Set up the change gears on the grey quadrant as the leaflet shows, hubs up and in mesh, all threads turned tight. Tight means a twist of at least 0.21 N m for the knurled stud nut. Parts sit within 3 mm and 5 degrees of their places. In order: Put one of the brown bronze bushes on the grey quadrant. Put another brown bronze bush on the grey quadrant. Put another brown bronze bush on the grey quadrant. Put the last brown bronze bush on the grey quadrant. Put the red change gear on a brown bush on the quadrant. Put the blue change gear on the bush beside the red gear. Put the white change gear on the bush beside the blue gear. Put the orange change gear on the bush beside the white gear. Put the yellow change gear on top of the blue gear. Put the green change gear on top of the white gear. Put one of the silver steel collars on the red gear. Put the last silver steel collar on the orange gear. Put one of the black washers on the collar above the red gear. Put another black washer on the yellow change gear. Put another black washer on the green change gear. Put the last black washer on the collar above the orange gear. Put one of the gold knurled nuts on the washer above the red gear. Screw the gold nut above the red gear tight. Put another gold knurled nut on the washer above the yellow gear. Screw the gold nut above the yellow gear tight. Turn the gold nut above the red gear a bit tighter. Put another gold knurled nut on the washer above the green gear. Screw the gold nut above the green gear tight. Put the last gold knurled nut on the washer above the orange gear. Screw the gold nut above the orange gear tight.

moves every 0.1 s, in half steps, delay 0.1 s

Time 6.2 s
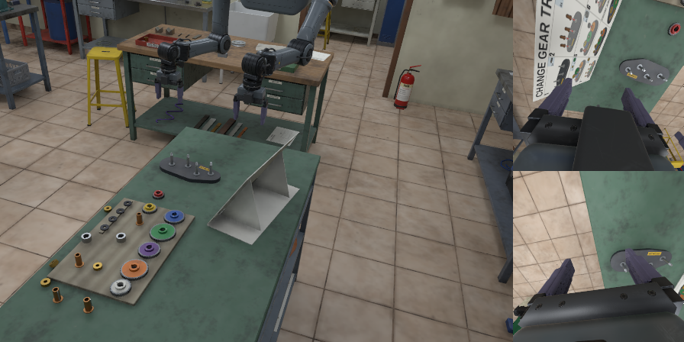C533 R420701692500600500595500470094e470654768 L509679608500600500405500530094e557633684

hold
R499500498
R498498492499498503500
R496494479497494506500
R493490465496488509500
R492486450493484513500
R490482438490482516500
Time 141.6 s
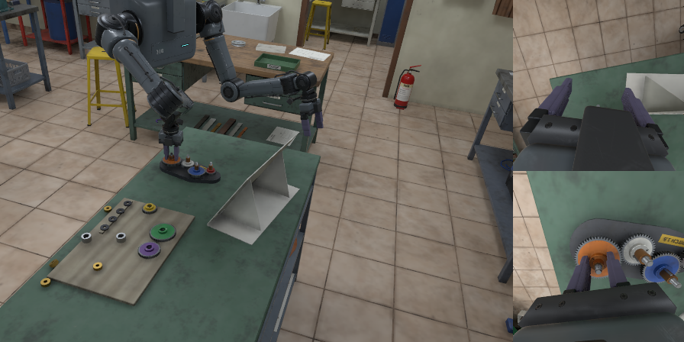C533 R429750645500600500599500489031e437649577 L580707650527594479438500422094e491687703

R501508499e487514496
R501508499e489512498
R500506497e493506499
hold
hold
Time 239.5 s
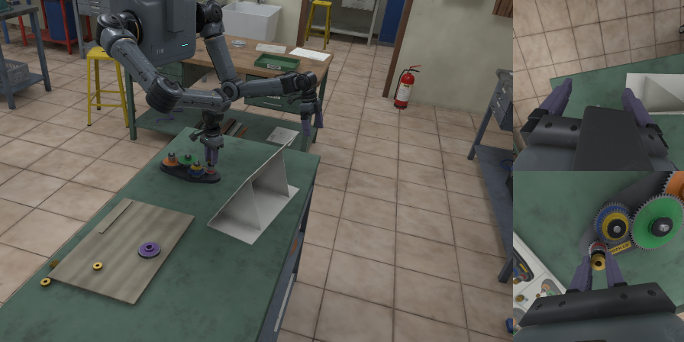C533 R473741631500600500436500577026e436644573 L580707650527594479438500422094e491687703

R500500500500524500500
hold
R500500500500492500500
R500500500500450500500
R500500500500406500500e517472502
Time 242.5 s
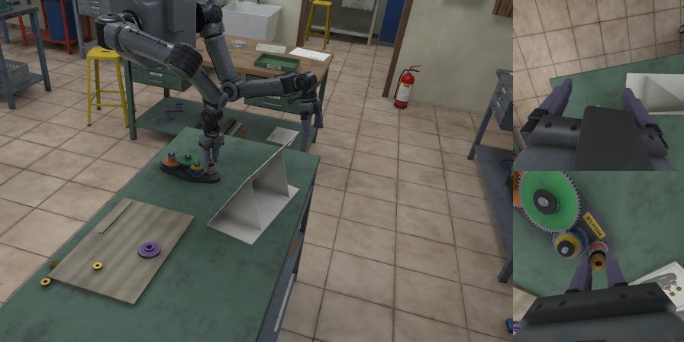C533 R473741631501600500582499557027e452618583 L580707650527594479438500422094e491687703

hold
hold
R500500500500550500500
R500500500500600500500
R500500500500616500500
R500500500500616500500
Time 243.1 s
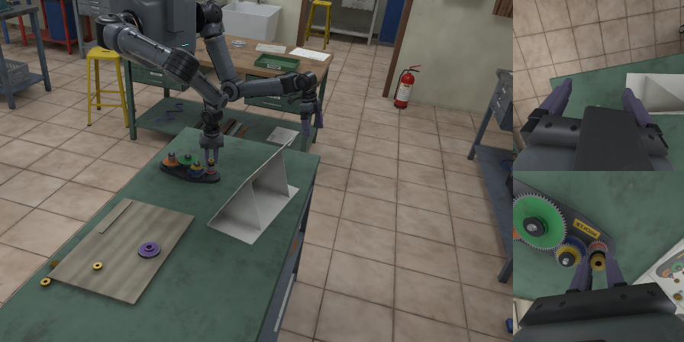C533 R472741631501600500599499512026e450621580 L580707650527594479438500422094e491687703

R500500500500616500500
R500500500500616500500
R500500500500616500500
R500500500500618500500
R500500500500618500500
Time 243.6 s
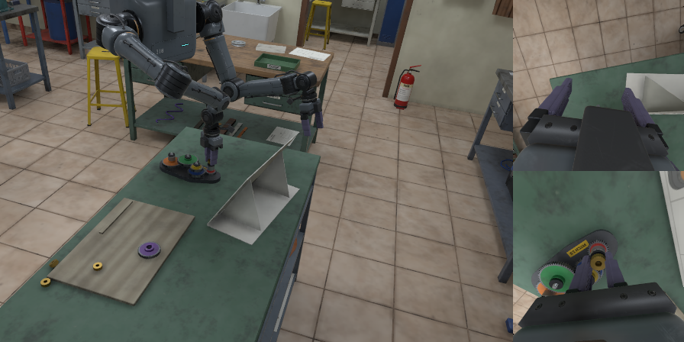C533 R472741631500600499554499416026e444633576 L580707650527594479438500422094e491687703

R500500500501616499500
R500500500501616499500e481530494
R500500500500616500500
R500500500500616500500
R500500500500618500500e490516499
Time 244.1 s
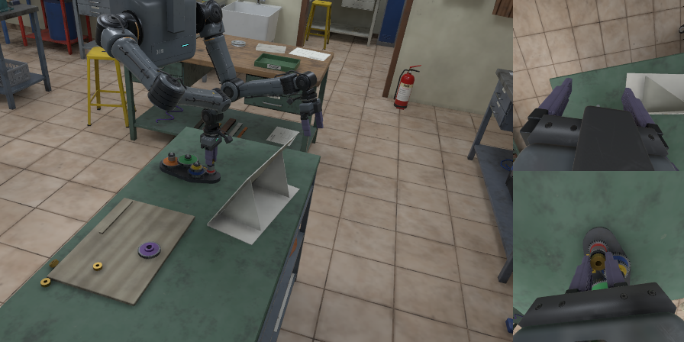C533 R472741631500600499448499414026e438642574 L580707650527594479438500422094e491687702

R500500500500616500500e496504499
R500500500500616500500e501496499
R500500500500618500500e497502497
R500500500500616500500e499500499
R500500500500616500500e496504499
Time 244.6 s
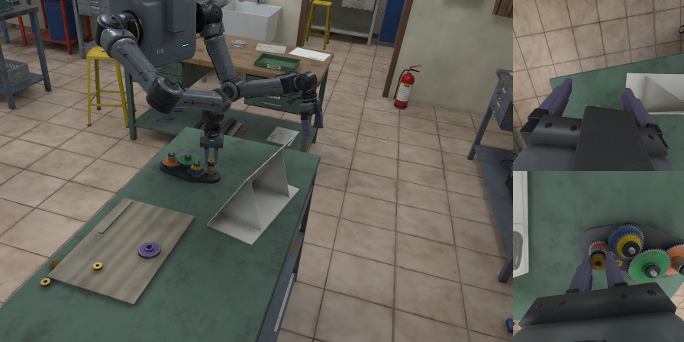C533 R472742631500600500400500510026e436645574 L580707650527594479438500422094e491687703

R500500500500616500500e499500499
R500500500500618500500e497502497
R500500500500608500510e501496499
R500500500500566500500
R500500500500522500500e503494500
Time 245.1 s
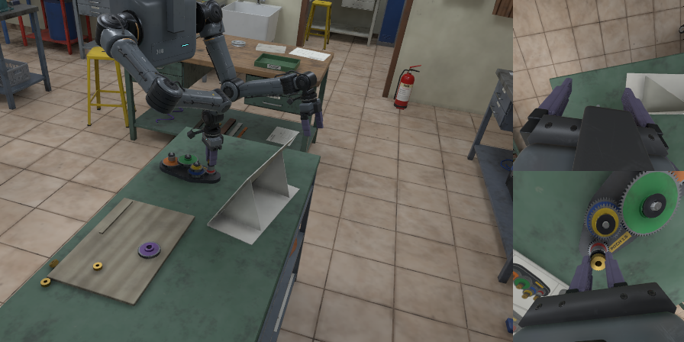C533 R473742631500600500458499591026e436645573 L580707650527594479438500422094e491687703

hold
hold
hold
R500500500500492500500
R500500500500450500500
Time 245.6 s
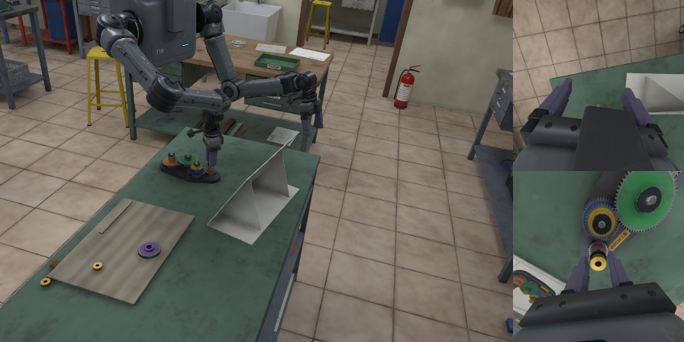C533 R472742631500600500461499592036e437644573 L580707650527594479438500422094e491687703

R500500500500406500500
R500500500500388500500e521464503
R500498500500384500500
R500498500500384500500
R500500500500384500500e522464509
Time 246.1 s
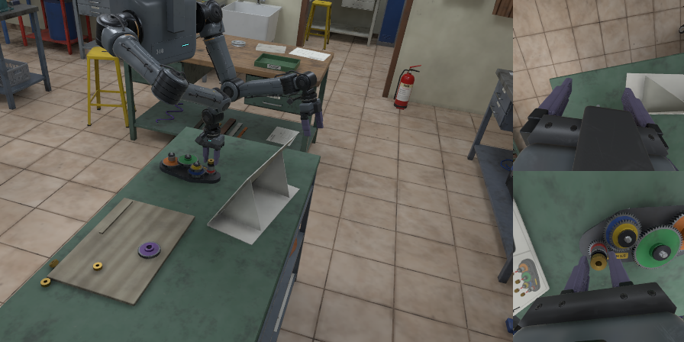C533 R473742631499600500403499524036e441637574 L580707650527594479438500422094e491687703

R500500500500382500500
R501500499500384500500
R499500499500384500500e522460514
R499500499500384500500
R500498500500384500500
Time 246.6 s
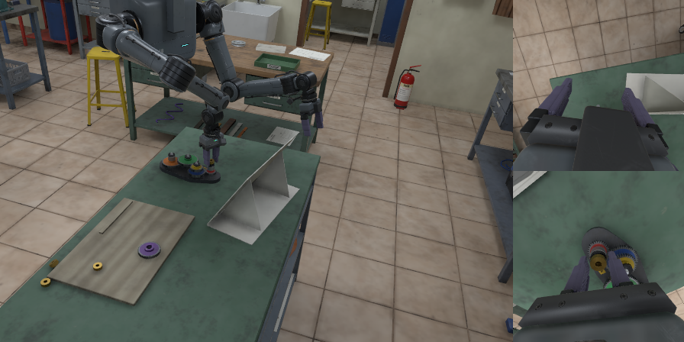C533 R472742630500600499436499423036e447627578 L580707650527594479438500422094e491687703

R501498501500384500500e513474512
R500500500500384500500e507484507
R500502500500384500500e503494503
R500500500500384500500e499502499
R500498500500384500500e501494501
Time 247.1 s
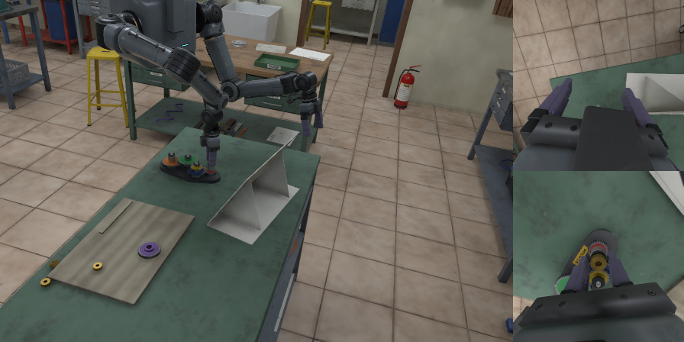C533 R472742631500600500541499409036e450621581 L580707650527594479438500422094e491687703

R500500500500384500500e501496501
R501500499500382500500e499502499
R500500500500384500500e500498500
R500500500500384500500e499502499
R500500500500382500500
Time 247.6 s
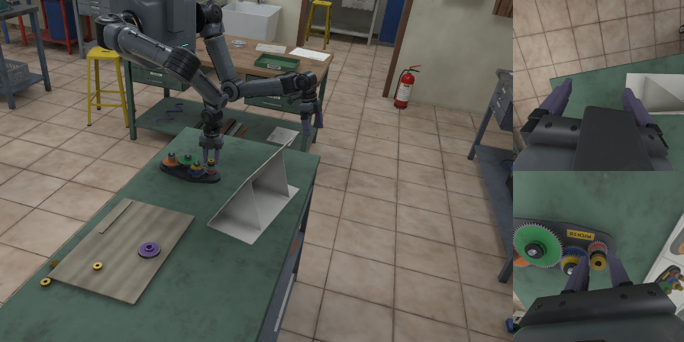C533 R473741631501600500600499497036e451620581 L580707650527594479438500422094e491687703

R500500500500392500463
R500500500500434500500
R500500500500478500500
hold
hold
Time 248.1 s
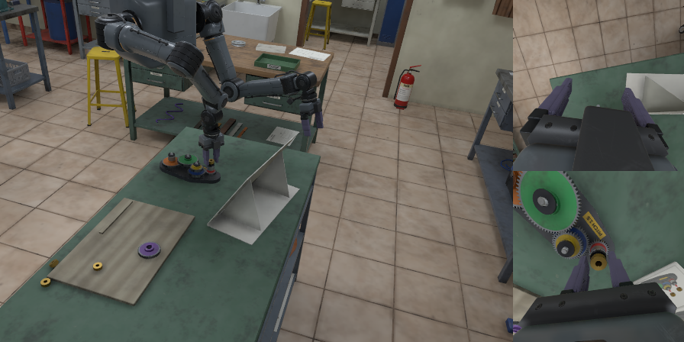C533 R472742630501600500582499557031e453617584 L580707650527594479438500422094e491687703

hold
hold
hold
R500500500500550500500e480536477
R500500500500600500500
R500500500500614500500
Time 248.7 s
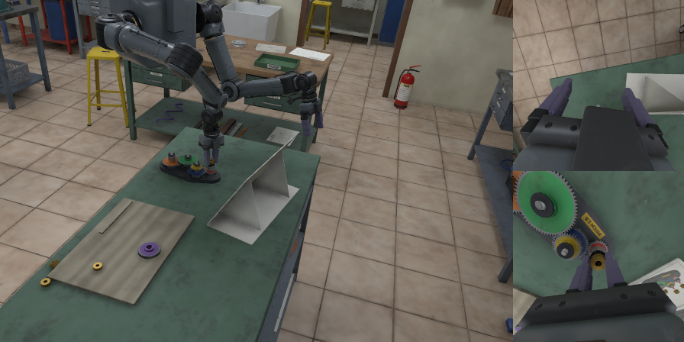C533 R473742631501600500590499544026e451620582 L580707650527594479438500422094e491687703

R500500500500616500500
R500500500500616500500
R500500500500616500500
R500500500500616500500
R500500500500618500500
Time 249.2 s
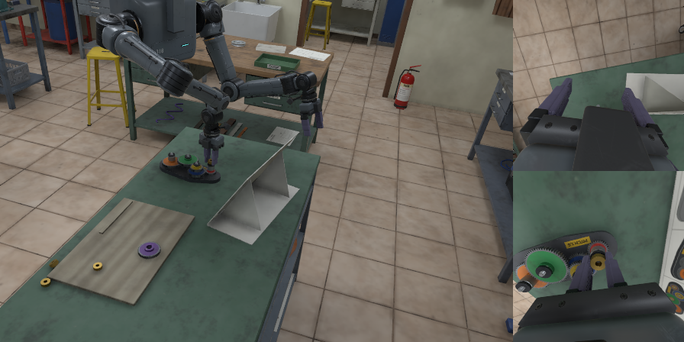C533 R472742630500600499579499439026e444632576 L580707650527594479438500422094e491687703

R500500500501618499500
R500500500501616499500e484524494
R500500500500616500500
R500500500500616500500
R500500500500618500500
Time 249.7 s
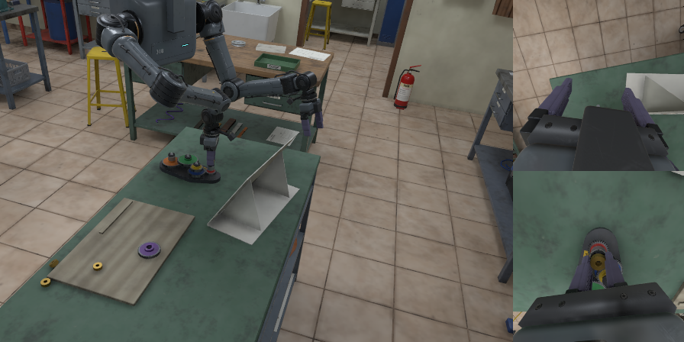C533 R472742631500600500479500402026e439640574 L580707650527594479438500422094e491687703

R501500499500618500500e489520501
R501500499500616500500e497504500
R501500499500616500500e500498500
R500500500500616500500e503494500
R500500500500616500500e499500499
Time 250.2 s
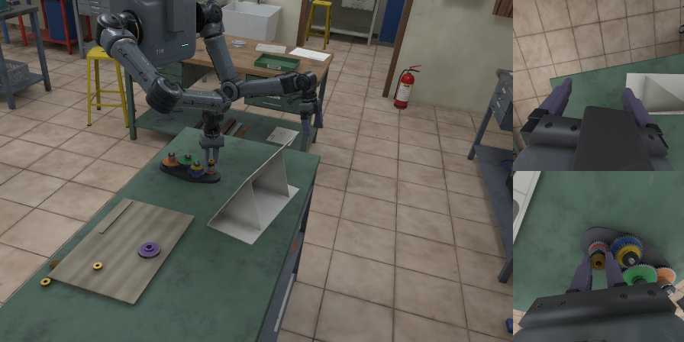C533 R472742631500600500403500476026e436645574 L580707650527594479438500422094e491687703

R500500500500616500500e500498497
R499500499500618500500e497504497
R499500499500616500500e497502497
R499500499500608500510e497502500
R499500499500566500500
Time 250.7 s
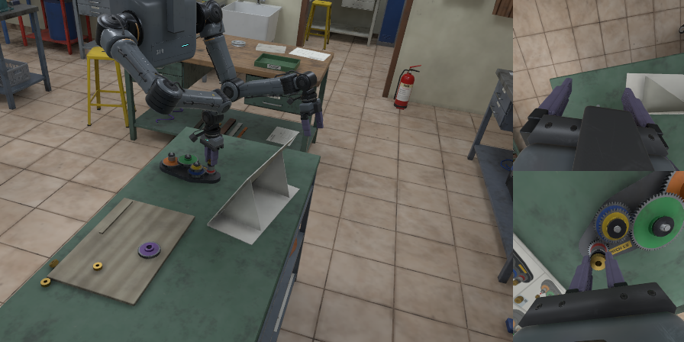C533 R473742631500600500436499577026e436645573 L580707650527594479438500422094e491687703

R499500499500522500500
R499500499500504500500
hold
hold
R501500501500490500500
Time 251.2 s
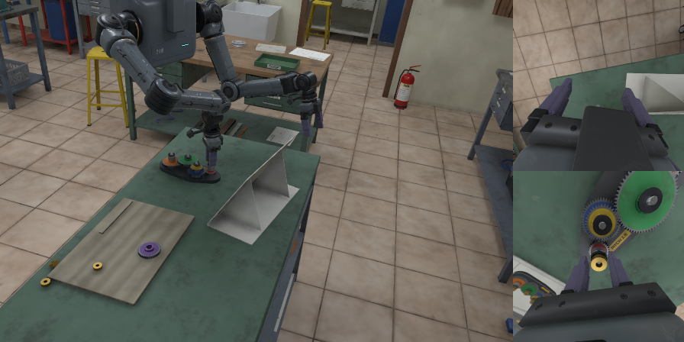C533 R472742630500600501462499593036e435646573 L580707650527594479438500422094e491687703

R501500501500450500500
R500500500500406500500
R500500500500388500500e523462502
R500498500500384500500
R500498500500384500500
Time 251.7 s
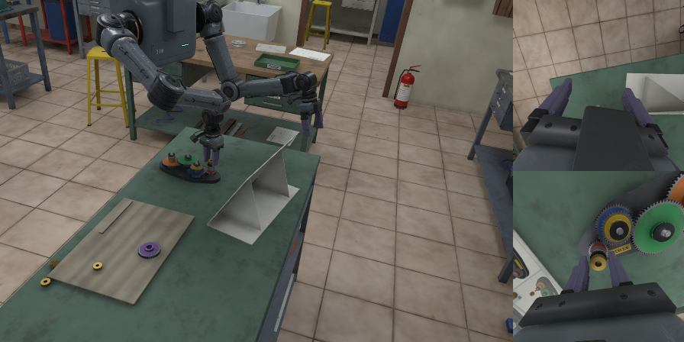C533 R472742631500600500416499555036e438641574 L580707650527594479438500422094e491687703

R500500500500384500500
R500500500500384500500e523462510
R500500500500382500500
R501500499500384500500
R500500500500384500500e522462514
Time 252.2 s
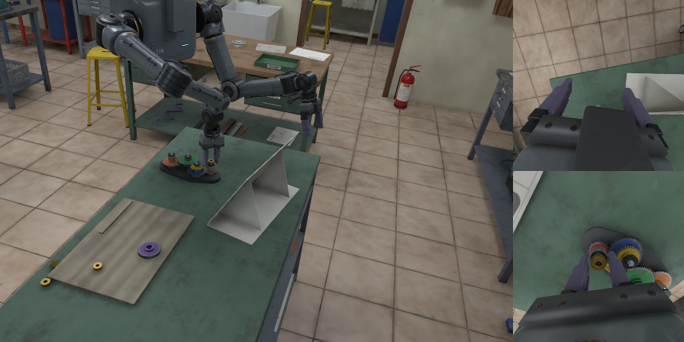C533 R473742631500600500414500448036e445631576 L580707650527594479438500422094e491687703

R500498500500384500500
R500498500500384500500
R500500500500384500500e513474512
R500500500500384500500e507484507
R500500500500384500500e503492503
